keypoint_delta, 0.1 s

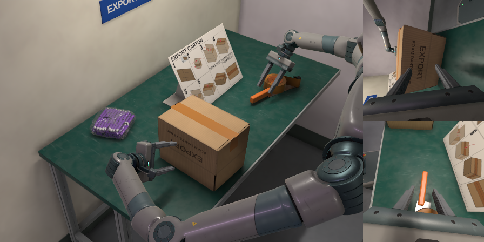R 402 1140 1605, -45 82 -34, -61 0 79, 61. L -35 1042 1044, 61 47 64, -10 85 -52, 80. Base. Camera 1204, 0 64 77, 100 0 0

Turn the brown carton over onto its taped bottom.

R501447498499501501499500501 L500500499501499501501499501 B500500500
